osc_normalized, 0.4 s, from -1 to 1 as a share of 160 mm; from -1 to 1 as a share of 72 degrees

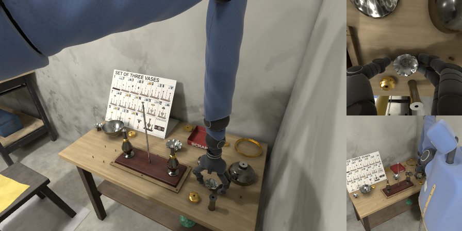R -13 -849 745, -2 -1 -100, -90 -43 2, 67, tips 0 -45 173, 15 44 174, -15 44 175. Base. Camera -375 -378 1493, 67 -50 -54, -61 -79 -2

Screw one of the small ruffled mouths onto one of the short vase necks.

[-0.002, -0.004, -0.059, 0.000, 0.000, 0.000, 0.30, 0.000, 0.035, -0.061, 0.000, -0.053, -0.083, 0.000, -0.044, -0.077, 0.000, 0.000, 0.000]
